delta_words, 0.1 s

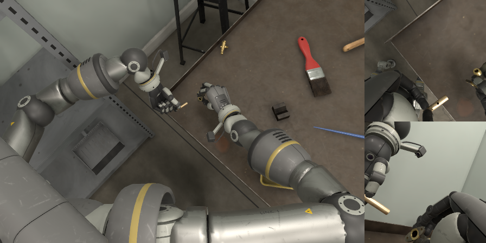R -78 792 336, -51 75 41, -15 -55 82, 8, tips 11 26 104, 22 44 105, 5 49 103, -8 36 47, -18 35 43. L -147 770 285, 72 32 -61, 38 -92 -4, 0, tips 15 -31 90, 16 -45 91, 5 -38 53, -8 -36 47, -19 -35 43. Camera 875, -17 94 30, 98 18 0

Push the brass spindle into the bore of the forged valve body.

R left 4 away 3 tipaway 1 cw 2 tipleft 1 close 8t507516494i494486493m500498499r500499500l500500500 L right 4 down 1 away 3 tipaway 0 open 1t502488493i502510494m500500500r500500500l500500500
